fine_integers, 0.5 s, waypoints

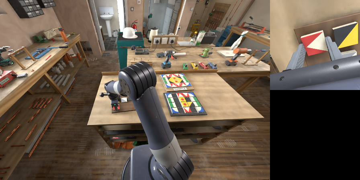R 446 302 35, 1 1 -100, 98 20 1, 47. Base. Camera 21 154 674, 69 -1 -72, -1 -100 0
44589,30160,3514,19829,24339,131,4700,0,0,0

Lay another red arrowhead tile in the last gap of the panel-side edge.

46128,24000,6894,20140,24080,139,4118,-19,-22,0
